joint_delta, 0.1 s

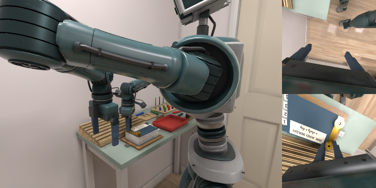R joints 69 44 -89 120 -111 86 -109, 357 -147 79, 0 -1 -100, -10 99 -1, 25. L joints 111 44 -116 130 95 -72 -37, 333 150 181, 0 0 -100, -87 49 0, 110. Torso joints 478. Base. Camera 62 627 452, 27 -93 -23, -96 -28 -1

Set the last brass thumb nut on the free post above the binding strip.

R470503532502486517778492 L500499500500500500500500 B500500500
